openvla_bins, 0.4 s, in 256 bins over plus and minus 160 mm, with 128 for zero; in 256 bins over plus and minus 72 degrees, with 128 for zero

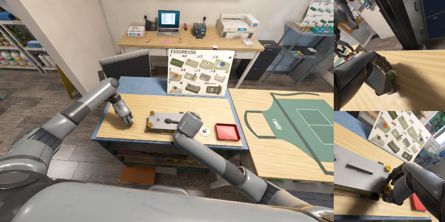R 109 80 640, 0 60 80, 39 -74 55, 35, tips 17 21 124, 26 72 124, 6 73 125, -13 41 67. L -249 60 724, 0 60 80, -71 -57 43, 46, tips 17 -15 124, 26 -78 125, 6 -78 124, -13 -40 67. Base. Head 6 53. Camera 643, 0 -60 -80

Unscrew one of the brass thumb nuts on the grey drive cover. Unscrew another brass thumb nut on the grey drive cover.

128 129 128 128 128 128 92 128 128 128 128 128 128 128 128 128 128 128 128 134 108 97 128 132 134 123 128 128 128 128 128 128 128 128 128 128 128 128 128 128 128 128 128
